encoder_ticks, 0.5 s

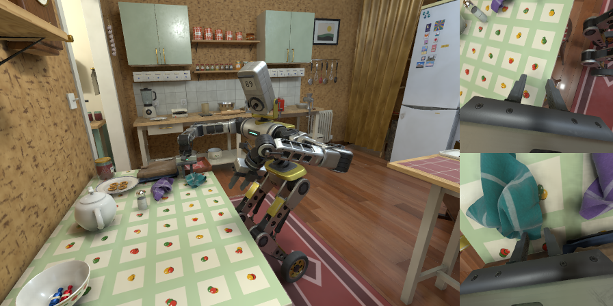R joints 85 34 -85 94 -94 93 -18, 468 -135 771, 0 0 -100, 98 -21 0, 31. L joints 74 83 -59 105 114 -80 -79, 421 333 891, 25 -49 -84, -93 11 -34, 40. Torso joints 237. Base. Camera 796 984 1268, -45 -84 -31, -87 48 -4
3012,2437,1083,3120,976,3102,1840,31,2895,2995,1379,3238,3343,1134,1150,40,237,0,0,2048

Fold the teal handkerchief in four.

3003,2435,1078,3114,968,3093,1835,31,2895,2994,1379,3237,3343,1134,1149,40,237,0,0,2048
